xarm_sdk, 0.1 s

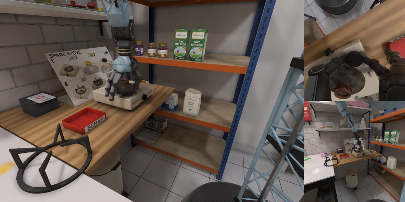R 569 -292 99, 0 0 -100, 77 63 0, 50, tips 0 -38 176, 30 95 176, 0 35 178, -30 96 176. Base. Camera 379 395 379, 9 -90 -43, -99 -10 1
arm.set_servo_cartesian([569.4, -292.2, 98.8, -179.9, -0.2, 129.4])
arm.set_gripper_position(281)
arm.move_thumb(0.0, -38.1, 175.8)
arm.move_index(30.3, 95.0, 175.8)
arm.move_middle(0.0, 35.5, 178.1)
arm.move_ring(-30.3, 95.9, 175.9)
base.move(0.0, 0.0, 0.0)

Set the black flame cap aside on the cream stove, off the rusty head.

arm.set_servo_cartesian([569.3, -292.1, 98.4, -179.8, -0.2, 129.4])
arm.set_gripper_position(343)
arm.move_thumb(0.0, -45.1, 175.8)
arm.move_index(30.3, 105.0, 170.8)
arm.move_middle(0.0, 42.5, 178.1)
arm.move_ring(-30.3, 104.9, 170.9)
